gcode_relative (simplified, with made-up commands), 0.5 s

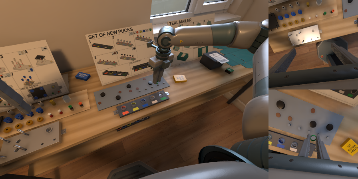R 549 -293 824, 1 0 -100, 29 -96 1, 20. L 388 295 1015, 0 0 -100, 0 -100 0, 128. Camera 129 -23 1305, 62 -19 -76, -29 -96 0

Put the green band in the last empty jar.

T1 G91 G1 X-50.8 Y-1.9 Z-15.1 A0.0 B0.0 C0.0 S11.2
